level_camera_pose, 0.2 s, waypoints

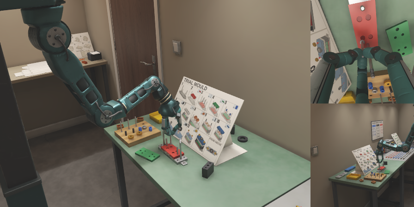R 25 644 1159, -1 100 0, -99 -1 15, 1, tips 0 -8 152, 8 5 152, -7 4 152. Base. Camera 746, -3 39 92, 100 7 0
R506661540499600500401499515001t500500500i500500500m500500500 B500500500

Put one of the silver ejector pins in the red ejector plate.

R506663539498600499401499516000t500509495i487493492m513493492
